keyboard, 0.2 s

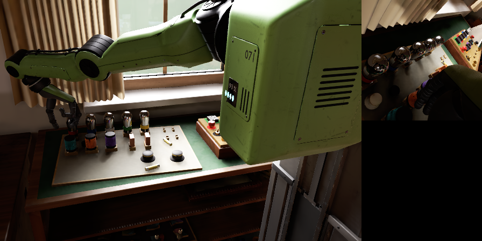R -366 447 896, 3 98 -22, 85 9 53, 30, tips 15 25 124, 24 69 125, 6 69 126, -10 40 66. Base. Camera 569, 1 43 91, 100 -3 0

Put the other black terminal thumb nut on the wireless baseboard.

> f13
